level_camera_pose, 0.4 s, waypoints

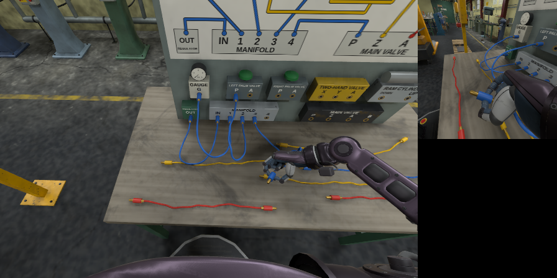R 183 524 215, -40 82 -41, -71 1 71, 5, tips 14 25 91, 16 47 93, 5 38 52, -9 36 47, -18 36 42. Base. Head 2 56. Camera 1446, 0 83 56, 100 0 0
R546631304460582459429501571005t500500500i500500500m500500500r500500500l500500500 B500500500 E500500

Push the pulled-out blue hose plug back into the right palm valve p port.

R548627312438565456457519588000t502512495i503485491l501499501
